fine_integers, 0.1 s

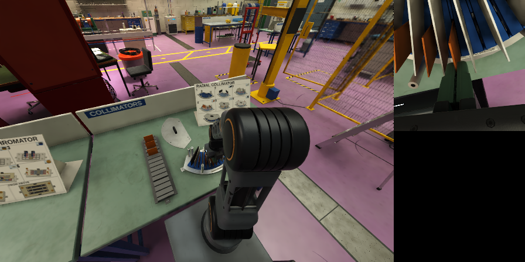R 313 -120 98, 0 0 -100, -15 -99 0, 1. Base. Camera 13 130 675, 63 -32 -71, -45 -89 0
31290,-11971,9793,31317,-2287,-34,69,0,0,0

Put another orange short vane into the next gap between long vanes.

31286,-11967,9188,31313,-2289,-16,37,-5,-4,3
